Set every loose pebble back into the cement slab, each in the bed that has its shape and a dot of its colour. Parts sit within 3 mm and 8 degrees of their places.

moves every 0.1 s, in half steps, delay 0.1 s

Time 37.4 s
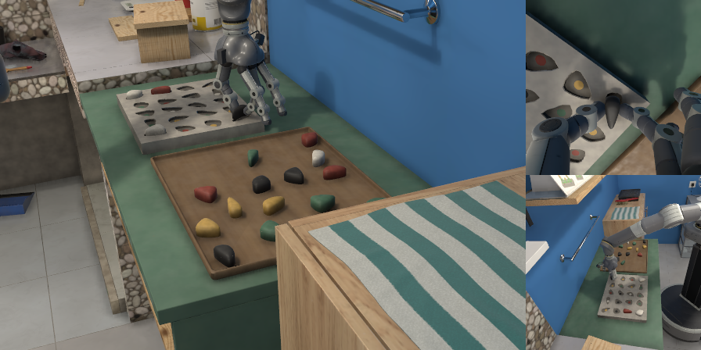C526 R480638630500600500579500439017t500477675i530595676m500517678r470595676e395522608

R498500499
hold
R500500500500502500500t500505498m500492497
R501504498499504502500t500502499m500497499
R502508497499506502500t500499500m500501500
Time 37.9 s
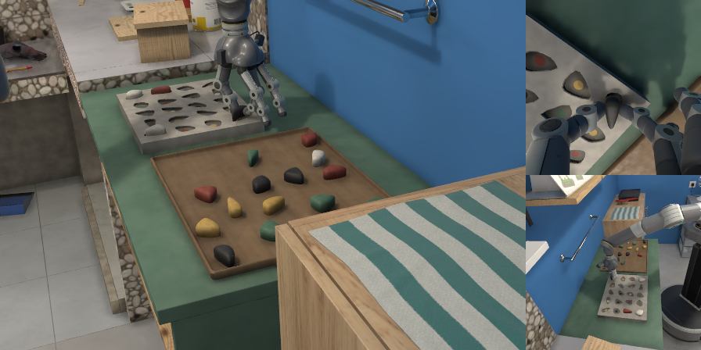C526 R480638630500600500578500438017t500477675i530595676m500517678r470595676e395523608

Rt500498500m500502500
Rt500497500m500503500
Rt500496500m500504500
Rt500488500i500514493m500513500r500514493
R498492499t500487500i500517491r500520489
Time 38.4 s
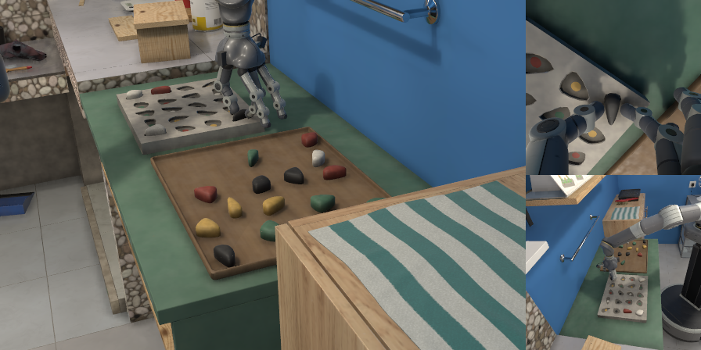C526 R480639630500600500577500436025t500473675i530596676m500522678r470595676e396524608

R500482497t500487500i500519488m500510500r500522486
R506470492t500497500i500515489m500504500r500515489
R513462482502498501500t500502500i500512490m500501500r500511492e502480494
R526464464502494501500i500508493r500507495e514480488
R536472450500488500500i500505496e527478480
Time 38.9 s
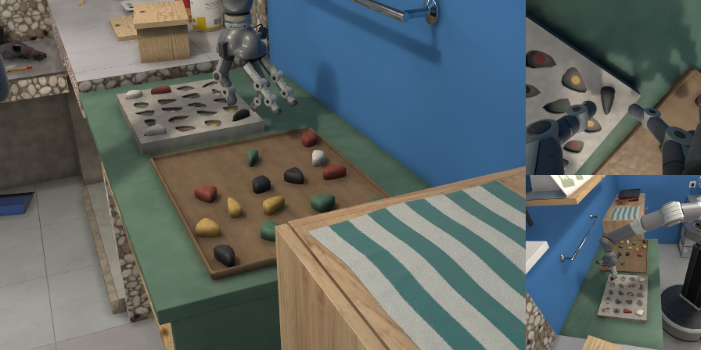C526 R482632627500600500578500437046t500463675i530621660m500533678r470622659e395520607

R548480433500484500500r500501499
R553490423500482500500r500501499
R557496418500480500500
R557498418500478500500r500503497
R557500418500478500500
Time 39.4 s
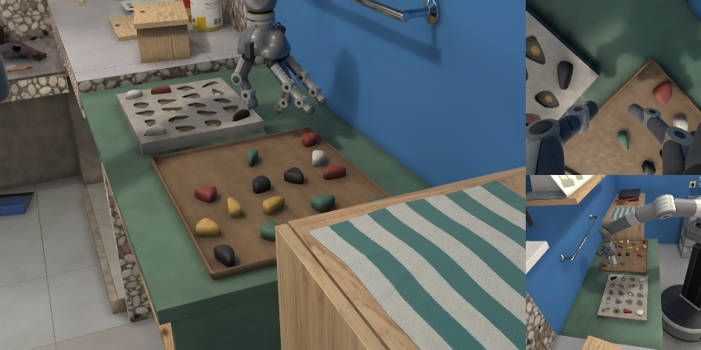C526 R496629607500600500587500451044t500465675i530625657m500533678r470623659e407515599

R557500418500480500500
R557502418500480500500r500503497e552512459
R556506419500480500500e550516457
R553516423498482499500
R547522431498484499500
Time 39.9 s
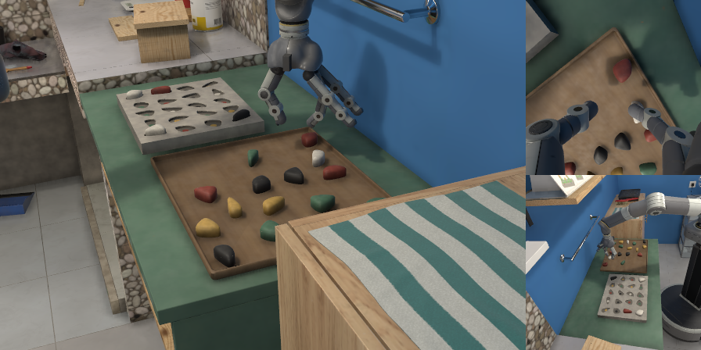C526 R512630585499600500595501470044t500465675i530625657m500533678r470622659e422517587

R538530444500486500500
R528532461501488498500
R518528476
R508518489501498498500
R502508497500498500500
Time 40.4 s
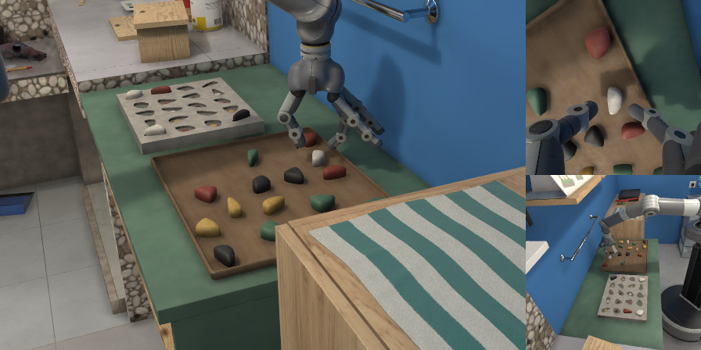C526 R520637573499600500598501480044t500465675i530625657m500533678r470622659e432523578

R500502500
hold
hold
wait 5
R500518500t500504500m500495500r500502498
R500532500500498497500
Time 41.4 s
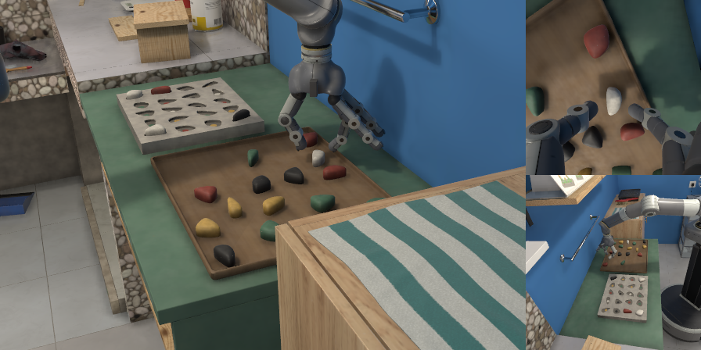C526 R520638573499600500598501481044t500465675i530625657m500533678r470622659e432524577

R500532500t500504500m500495500
R500518500t500504500m500495500r500503497
R498508499t500504500m500495500
Rt500504500m500495500
Rt500504500m500495500
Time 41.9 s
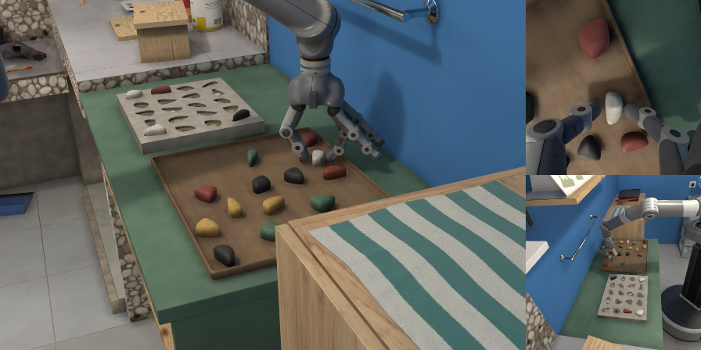C526 R520644573501600500598499481031t500470675i530625657m500525678r470621660e433527577

Rt500504500m500495500
Rt500504501m500495500
Rt500504501m500499500
R500498500t500501499i500499501m500496498
R500496500t500504498i500495504m500491497r500501499
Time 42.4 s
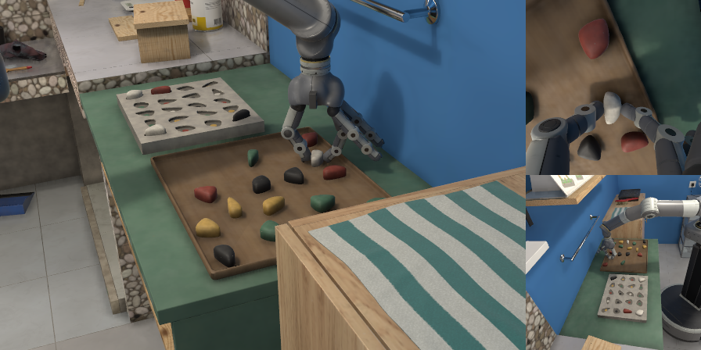C526 R520644573501600500598499481023t500475676i530625657m500521679r470621661e433527577

R500486500t500506497i500493506m500487495r500496503
R499472502i500493506r500493506
R491456509500502500500t500507498i500492506r500493505
R479446519500506500500i500492506r500495503
R460448538500516500500i500492506r500496503
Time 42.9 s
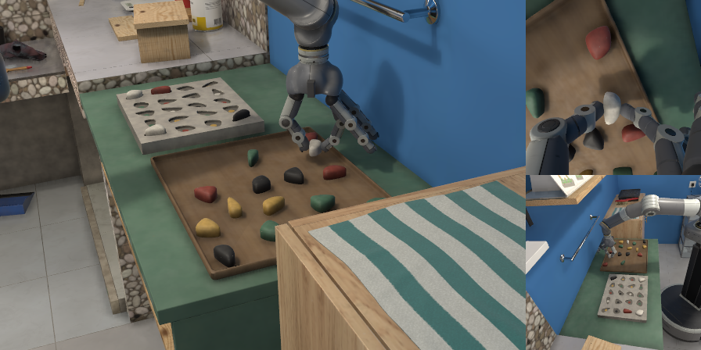C526 R519637574501600500598499480021t500475675i530615665m500519678r470612668e431523578

R443458552499526502500i500492505r500493504e445462549
R425472570499538502500i500492505e430472563
R413484580499546502500r500497502e419478568
R408494584500548503500t500507498i500494503r500495502e416486565
R408498584500548503500
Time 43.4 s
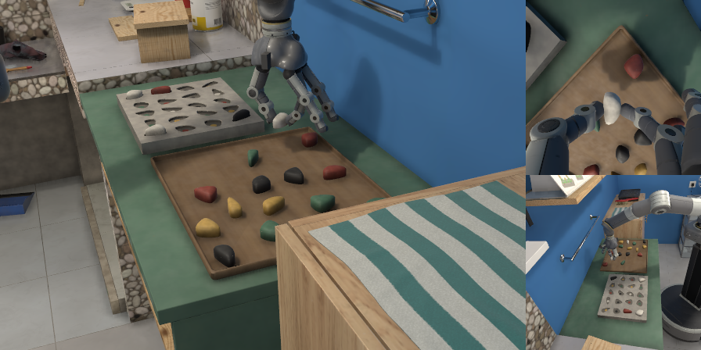C526 R500628591501600500586499450021t500475675i530604672m500519678r470605672e415513592

R408502584499546502500i500495502r500497501
R408500584500546500500i500495502r500495502
R408500584500548500500i500495502r500494502
R408500584499548502500e407514544
R410500583499548502500e408520539
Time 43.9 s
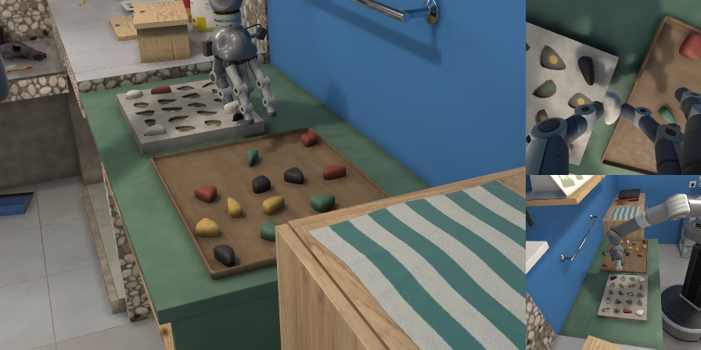C526 R474628614501600500555499416021t500475675i530596675m500519678r470595676e390511607

R410502583500548500500e408520532
R408502584502546501500e410520526
R407504581500546503500
R414508579499546502500
R424512571500542500500
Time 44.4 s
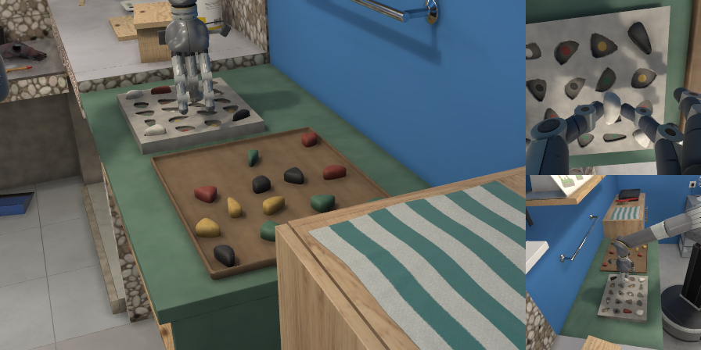C526 R449629637500600500512500401021t500475675i530595676m500519678r470594676e364517615

R439514557500534500500
R454516541500526500500
R472514525502516501500
R486512512502508501500
R496516505
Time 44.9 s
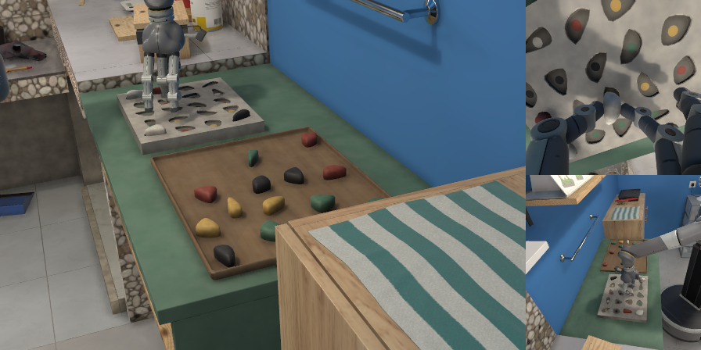C526 R436633649500600499487499401021t500475675i530595676m500519678r470594676e351524617

R499524502
R500522500
R500516500
hold
hold
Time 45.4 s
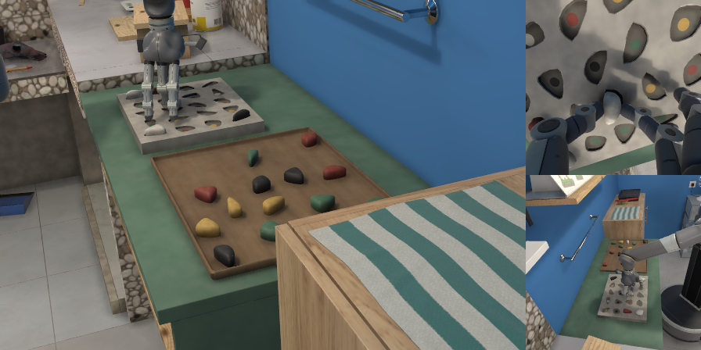C526 R436638649500600500486500401021t500475675i530595676m500519678r470594676e352527618

hold
R500504497t500504499m500495499
R498508496500502500500t500499500m500499500
R498506496t500498500m500501500
Rt500497500m500502500
Rt500496500m500504500
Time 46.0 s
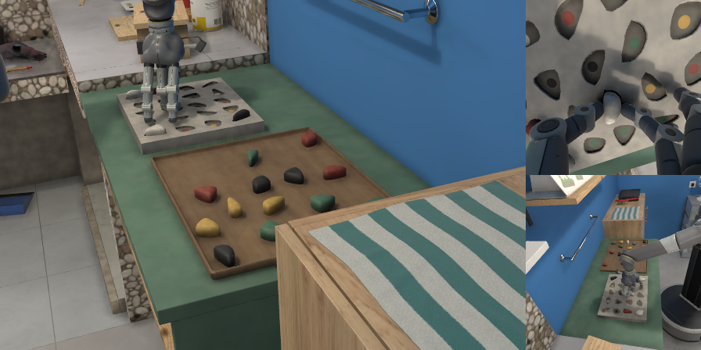C526 R435639649500600500485500401023t500474676i530595676m500521678r470594676e352527618

Rt500492500i500508496m500510500r500509496
R500492500t500483500i500516491m500517500r500519490
R501482498t500482500i500517490m500517500e491496499
R508470489t500492500i500516490m500509500r500519488e497488498
R516464474t500499500i500512491m500502500r500512491e504474495
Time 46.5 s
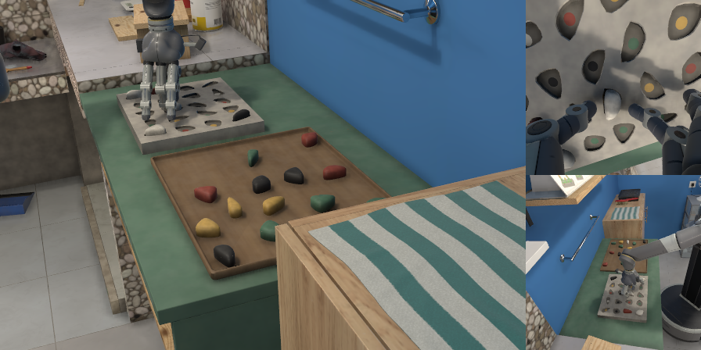C526 R435637648500600500485500401053t500460676i530608669m500536678r470609668e351527618

R532464452t500503500i500510492r500509492
R546472429i500507494r500504496
R560482410500502500500i500505496r500505496
R569490397r500508493
R572496389r500505496
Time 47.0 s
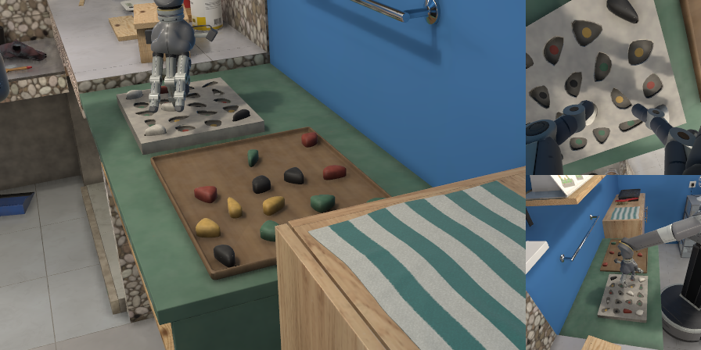C526 R445629633500600500485500401056t500459676i530623658m500538678r470619662e357519616

R572498389r500503497e570490489
R571500388498502499500
R572500389
R571498391500502500500
R572498389
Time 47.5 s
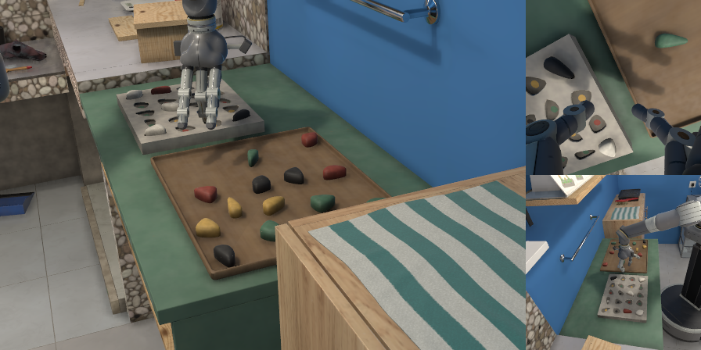C526 R465629603500600500484500401056t500459676i530625657m500538678r470624657e377515612

R572500389500502500500e584506469
R571500391
R571500391498502499500
R572498389
R572498389
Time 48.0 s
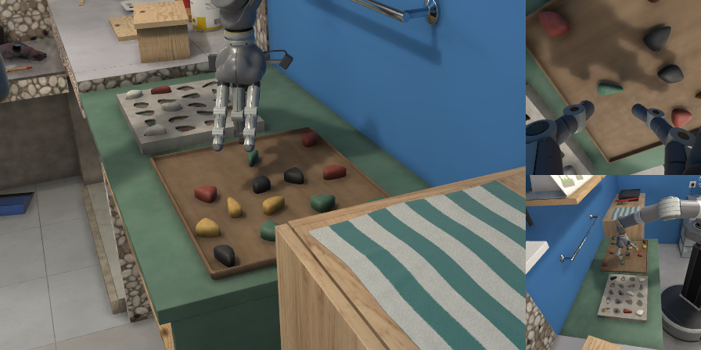C526 R485629573500600500483500402056t500459676i530625657m500538678r470625657e402515602

R572500389500502500500
R571504391e581524435
R571508391500502497500
R566514397500502497500
R559522407
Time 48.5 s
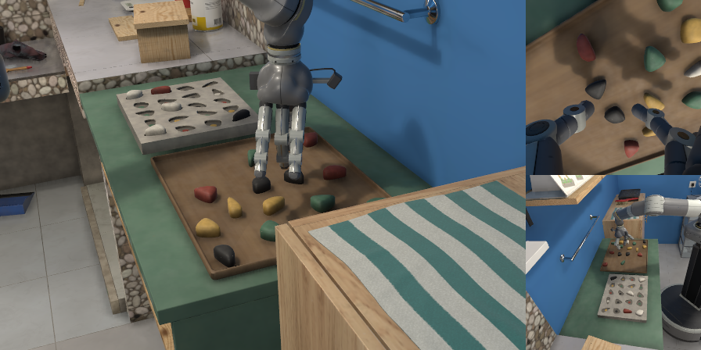C526 R505629543499600500482500402056t500459676i530625657m500538678r470625657e425520584

R548528426
R535532444500502497500
R521528468
R511520485
hold
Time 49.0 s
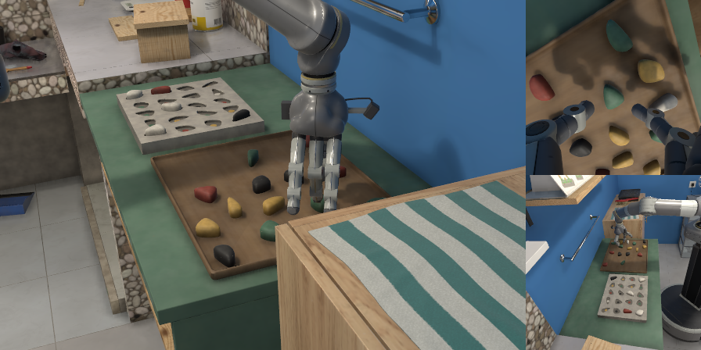C526 R517637524499600500480500402056t500459676i530625657m500538678r470625657e438528569

R500502500
hold
hold
R500518503t500504500m500496500
R499534504500502500500t500505500m500495500
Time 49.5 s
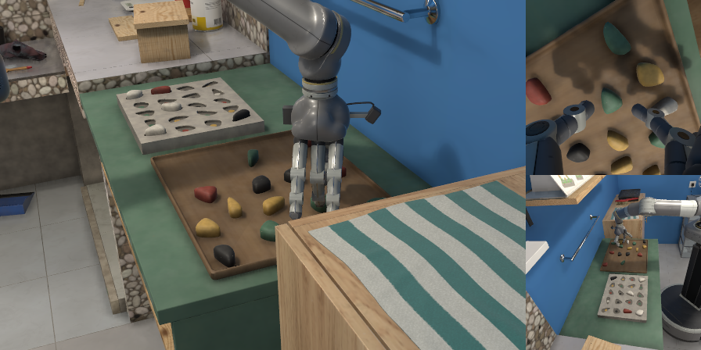C526 R518638523500600500480500402056t500459676i530625657m500538678r470625657e439529569

R499532502m500495500
R500518500t500505500m500495500
R498508499t500505500m500495500
Rt500505500m500495500
Rt500505500m500495500
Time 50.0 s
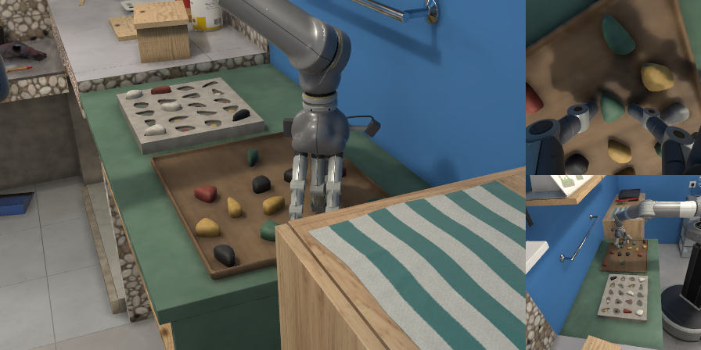C526 R517644524500600500479500402042t500465676i530625657m500531678r470625657e440533568

Rt500505500m500495500
Rt500505500m500495500
Rt500501500m500498500
Rt500503499i500498502m500494498r500498502
R500496500t500506498i500494505m500489496r500493506
R500486500t500507498i500493506m500488496r500493506e496496505
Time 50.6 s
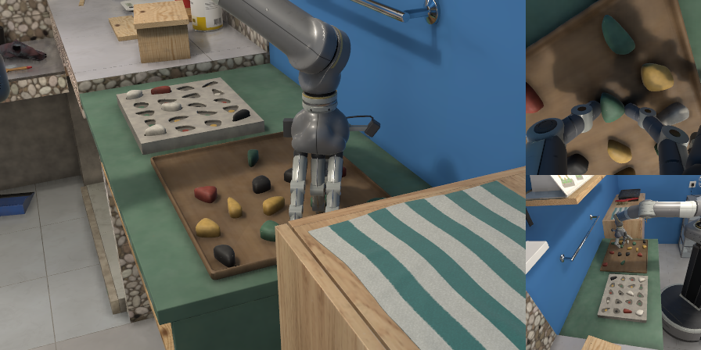C526 R517644524500600500479500402033t500470676i530624658m500526678r470624658e439533568

R499472502i500492506r500492506e495488506
R492456511500498500500t500508498i500492506m500488497r500492506e488470513
R482444524502492501500i500492506r500492506e478458524
R467446543500480503500i500492505r500492505
R451458561499466502500i500492505r500492505
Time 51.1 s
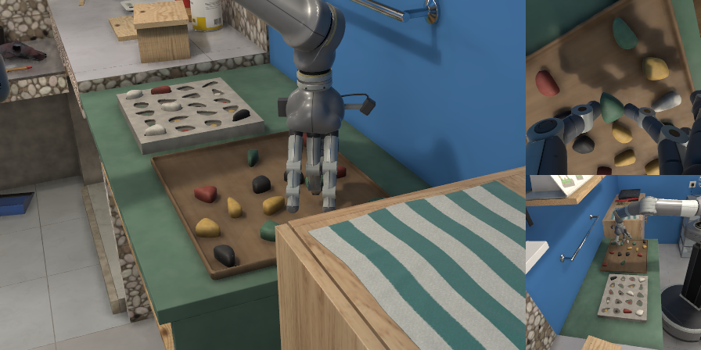C526 R515634527500600500484501401031t500471676i530612667m500525678r470612667e437527572

R437474580500452500500i500492505m500488496r500492505
R425486594499442502500i500492505r500492505
R422492599499438502500i500492504r500492504
R423498600499438502500i500493503
R423500597499438502500e430458543
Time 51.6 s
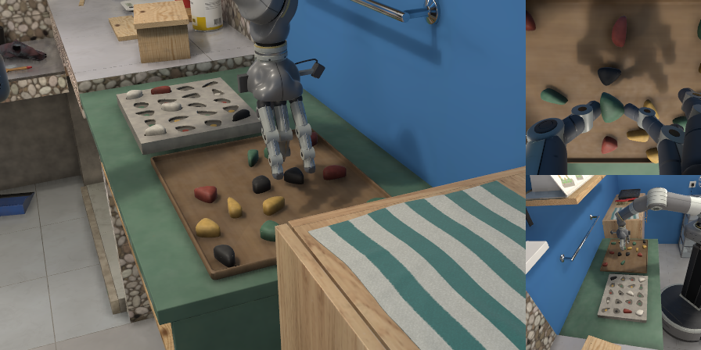C526 R496628551501600500534500406031t500471676i530599674m500525678r470599674e420511586

R422500599500438503500i500496502r500496501e430462539
R422500599500438503500
R424500598499438502500
R424500598500438500500
R423498597502438501500
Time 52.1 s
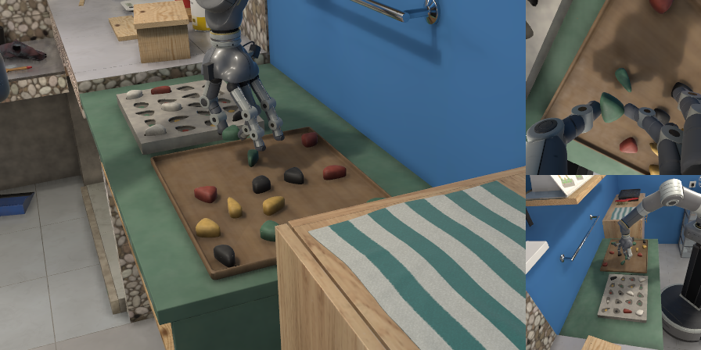C526 R475629578500600500581499441031t500471676i530594676m500525678r470594676e401499595

R421498596500438503500
R423500597499440502500e437480516
R423500600499440502500e440484516
R423500600502438501500e446484510
R423500597502438501500
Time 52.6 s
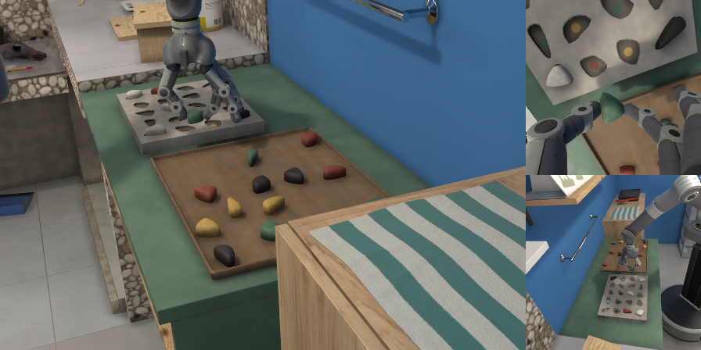C526 R453628605500600500600500497031t500471676i530594677m500525678r470594676e384491599

R424500596500438500500
R423500600500438500500
R423502597502440501500
R427508591502442501500
R436512582500446500500
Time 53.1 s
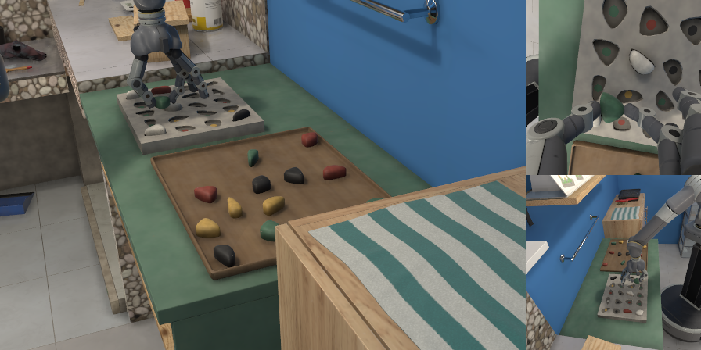C526 R432629632500600500584500554031t500471676i530594677m500525678r470594676e371489601

R448514566500454500500
R461516548500466500500
R477512528502480501500e490514510
R489510515502490501500e494512508
R495518506e503512507
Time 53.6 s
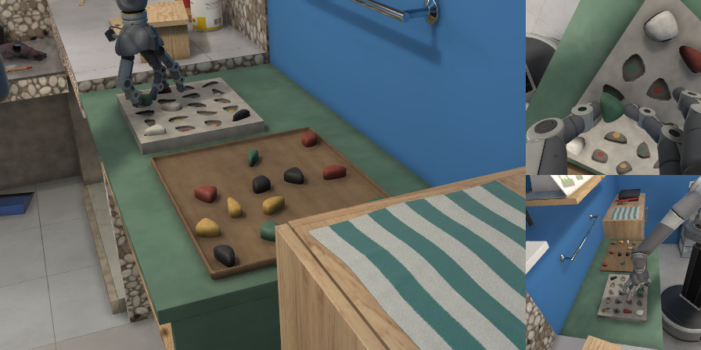C526 R421633646500600500562500578031t500471676i530594677m500525678r470594676e365493604

R499524502
R501522498
R501514498
R500506500
hold
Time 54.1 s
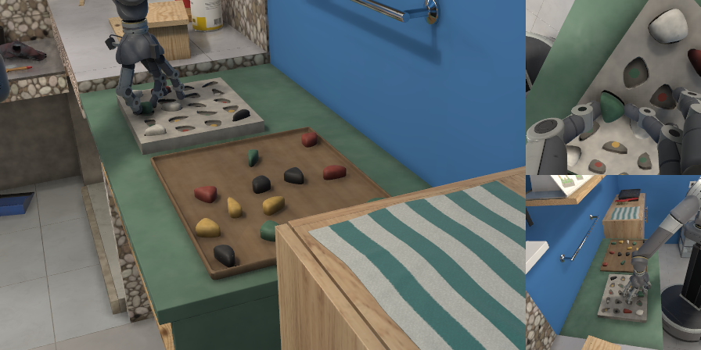C526 R420638646500600500562500579031t500471676i530594677m500525678r470594676e367496606

hold
hold
R503504500500494500500t500504499m500494498
R503508500498488499500t500501500m500499500
R503506500t500498500m500501500
Rt500497500m500502500
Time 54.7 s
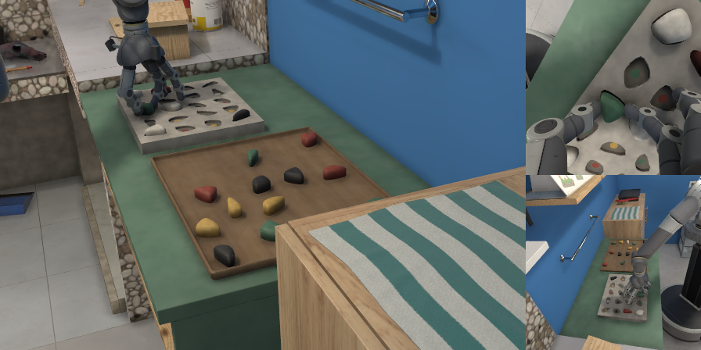C526 R421639646500600500558500581032t500470676i530594677m500526678r470594676e367497606

Rt500496500m500504500
R498500499t500496500i500502499m500505500r500502499
R498492499t500496500i500504498m500506500r500504498
R501484498m500505500
R508470489t500500499i500513493m500502500r500512494
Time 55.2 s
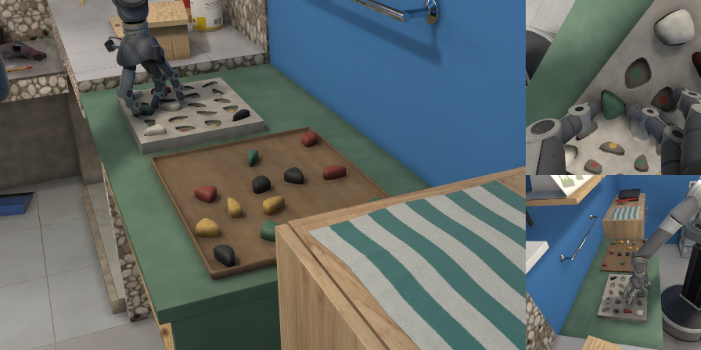C526 R421639646500600499557500582042t500466676i530596676m500531678r470596675e367496606

R516462474t500501500i500519489r500515492
R528464454500504500500i500520488m500499500r500519488
R541470433500506500500i500515490
R556480412500508500500i500509492r500510493
R564490398500510500500i500505495r500507495
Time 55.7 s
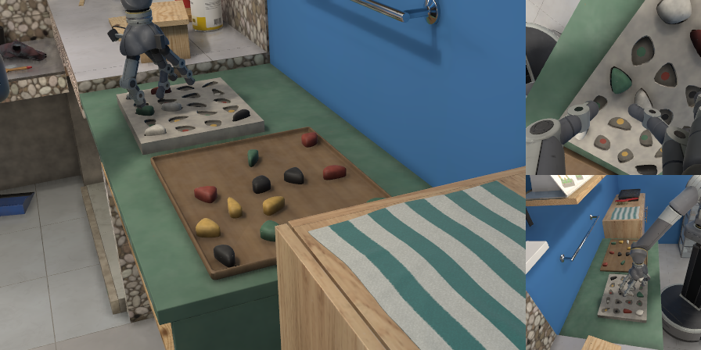C526 R427630636501600500559500580043t500466676i530619662m500532678r470616664e370488600

R565498392499510502500i500505496r500506496e554480470
R565500392499510502500i500505496e555486471
R566500395500510500500e559488466
R567500393500510500500i500503497r500501499e560490462
R567500390500510500500e560494462
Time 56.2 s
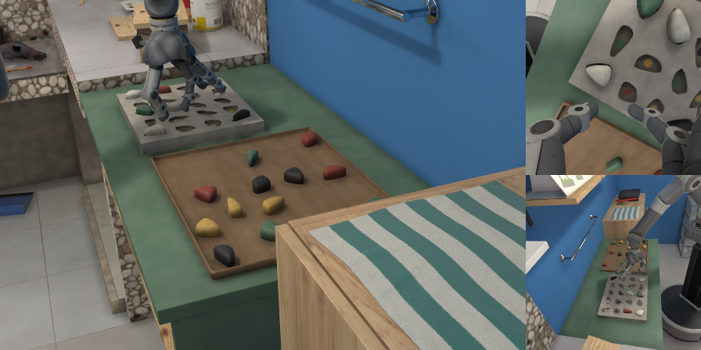C526 R445629608500600500566499575043t500466676i530623658m500532678r470624657e385482591

R565498392498510499500e558496460
R564498393497510500500e559500459
R567500393500510500500e560504457
R568500391500510500500
R565500392500512500500
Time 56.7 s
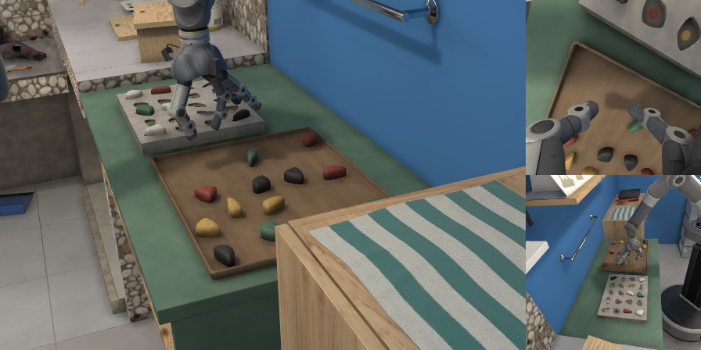C526 R463629578500600500573500568043t500466676i530624657m500532678r470625657e402481579

R564500393500512500500
R567500393498510499500
R565500392498510499500
R565500392500510500500
R565500392500510500500e552528451
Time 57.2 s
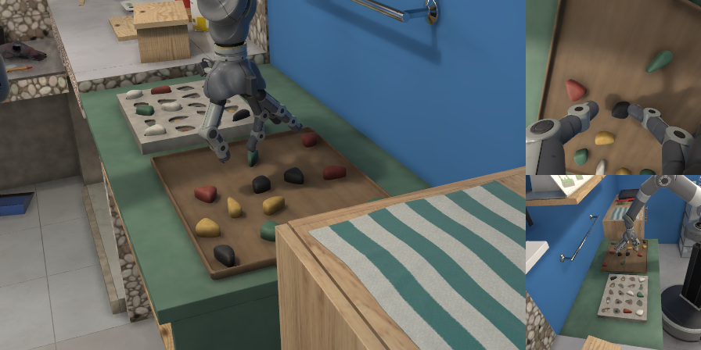C526 R481629548500600500580500560043t500466676i530624657m500532678r470625657e419485566

R567500393500510497500e549530452
R566502395500510497500e550534447
R564506393500510500500
R561514398500510500500
R555522409500510497500
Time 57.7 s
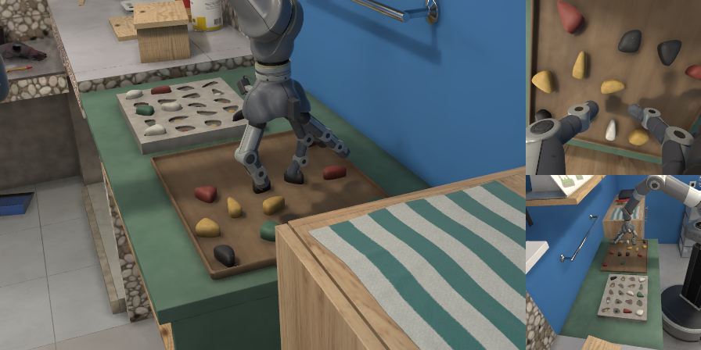C526 R500629519499600500585501552043t500466676i530624657m500532678r470625657e433495551

R544530428500508497500
R533532447500506497500
R521528468
R511518485
R502508497
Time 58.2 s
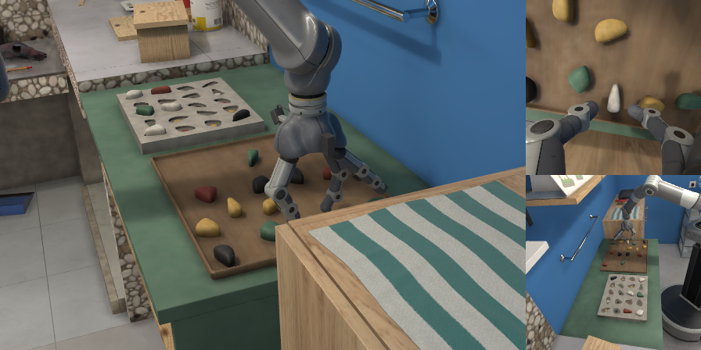C526 R511637501500600500588500547043t500466676i530624657m500532678r470625657e443507539

R500502500
hold
R500500500500500500500
hold
R500502500t500504500m500496500
R500516500500502500500t500505500m500495500
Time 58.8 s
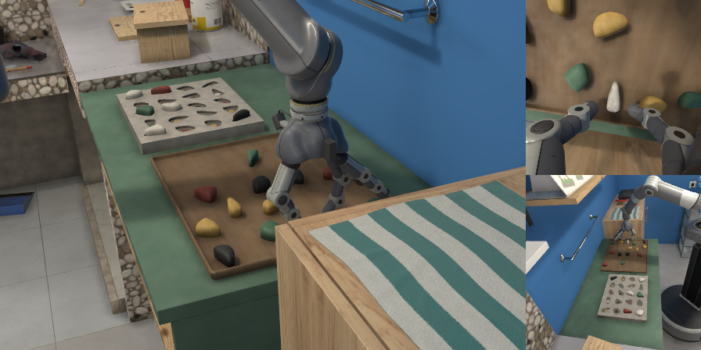C526 R511638500500600500588500547043t500466676i530624657m500532678r470625657e443508538

R499530502t500505500m500495500
R499530502499502502500t500505500m500495500
R500518500t500505500m500495500
R500508500t500505500m500495500
Rt500505500m500495500
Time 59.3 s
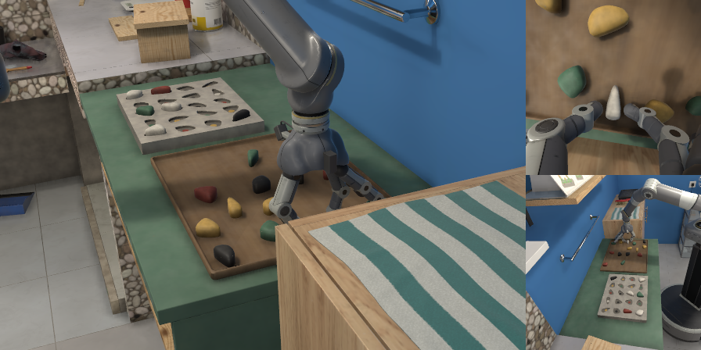C526 R511644500499600499589501545029t500473676i530624657m500525678r470625657e445512538

Rt500505500m500495500
Rt500505500m500495500
Rt500502500m500499500
Rt500502499i500499501m500496498r500498501
Rt500505498i500494505m500491496r500494505
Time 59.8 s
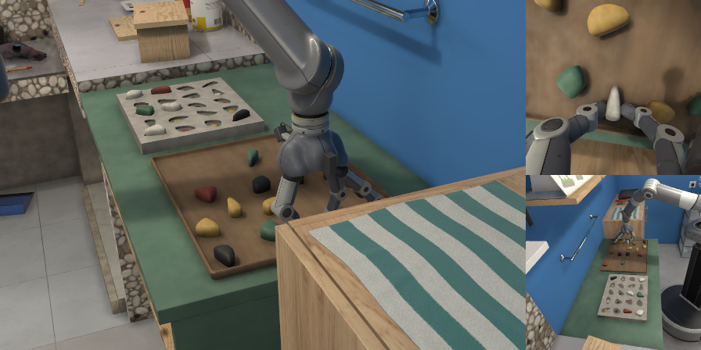C526 R511644500500600499589501546020t500478676i530624657m500521679r470625657e445512538

Rt500507497i500493506m500487495r500493506
Ri500492506m500489496r500492506
R500498500501500498500i500492506m500489496r500492506
R500496500t500507498i500492506r500492506
R498486499i500492505r500492505
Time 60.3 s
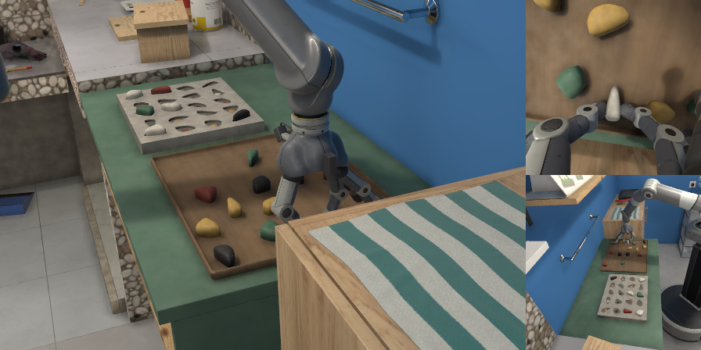C526 R511644500500600500589500546018t500478675i530615664m500519677r470615664e445512538

R499474502i500492505r500492505
R496456512i500492505r500492505e486472517
R492444529i500492505r500492505e479462529
R485448556i500492505r500492504
R479458581i500494503r500493504
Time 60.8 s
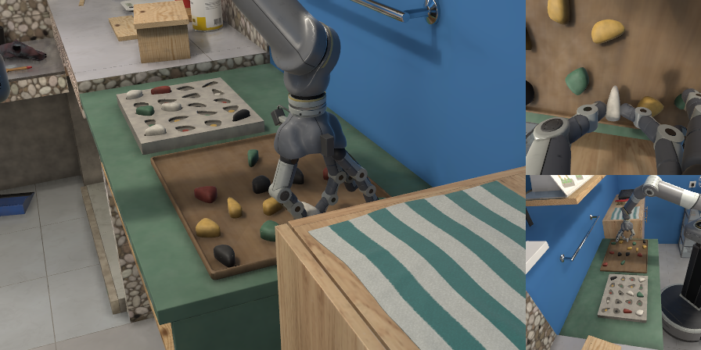C526 R510635503501600500589499546017t500478676i530603672m500519677r470603672e442505541

R473474606
R467486621i500498501r500496502
R464494629i500497501r500498501
R465498630
R467500629e456496575
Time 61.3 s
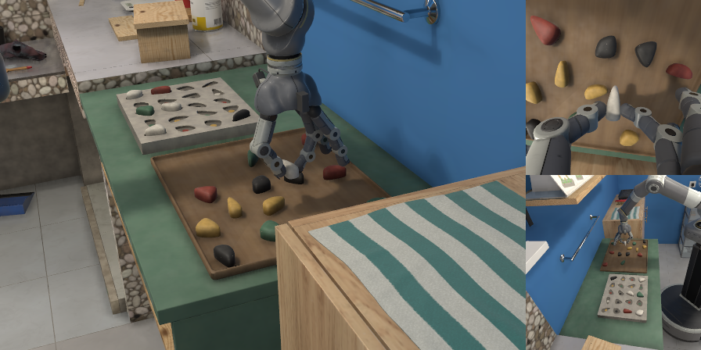C526 R502629532501600500589499545017t500479676i530597676m500519677r470595676e431496558

R464500629
R464500629502502501500
R465498628
R465500628
R465500630
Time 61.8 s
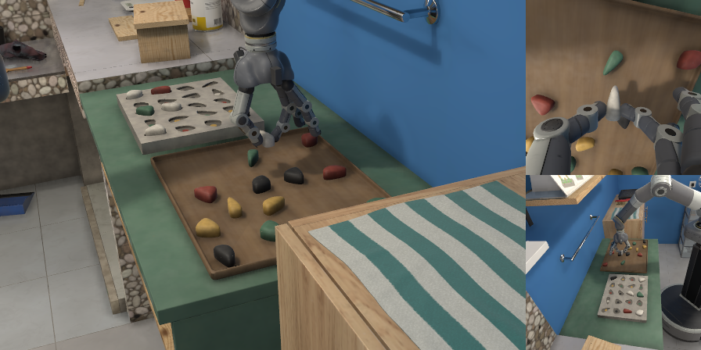C526 R493628568500600500590499544017t500479676i530594676m500519677r470596676e418495577

R467500629e451518561
R465500628500500500500e451522558
R464500629
R465500628
R467498629500502500500
